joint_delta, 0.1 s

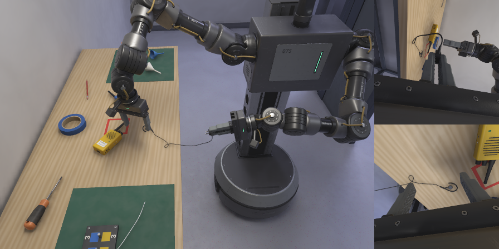R joints -3 124 -23 98 -59 35 -56, 326 -649 116, -1 8 -100, -40 -91 -7, 84. L joints 62 -15 -74 87 -29 -17 -27, 382 -369 124, -2 -97 -23, -2 -23 97, 8. Torso joints 642. Camera 1057 -476 820, -72 2 -70, 4 100 -2

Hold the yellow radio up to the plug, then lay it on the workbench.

R501486444426504499460500 L500500500500500500500492
